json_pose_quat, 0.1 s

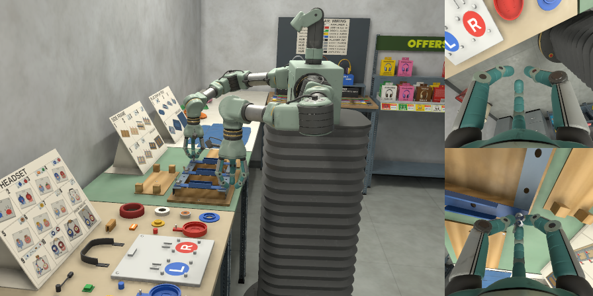R 513 -214 77, 0 0 -100, 94 -34 0, 13, tips 0 -15 147, 13 8 147, -12 7 146. L 315 411 187, 0 0 -100, 0 -100 0, 21, tips 0 19 146, 16 -9 147, -16 -9 147. Base. Camera 276 1729 702, 5 -96 -29, -100 -6 1
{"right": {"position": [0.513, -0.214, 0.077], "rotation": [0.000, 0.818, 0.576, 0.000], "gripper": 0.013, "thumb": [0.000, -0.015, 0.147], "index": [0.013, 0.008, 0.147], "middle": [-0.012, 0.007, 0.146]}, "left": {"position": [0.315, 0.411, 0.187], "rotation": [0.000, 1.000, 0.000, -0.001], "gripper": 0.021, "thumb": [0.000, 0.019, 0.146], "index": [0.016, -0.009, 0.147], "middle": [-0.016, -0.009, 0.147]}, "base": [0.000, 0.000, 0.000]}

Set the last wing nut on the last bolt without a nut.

{"right": {"position": [0.513, -0.214, 0.072], "gripper": 0.000, "thumb": [0.000, -0.010, 0.145], "index": [0.009, 0.003, 0.145], "middle": [-0.010, 0.005, 0.145]}, "left": {"thumb": [0.000, 0.019, 0.147]}}
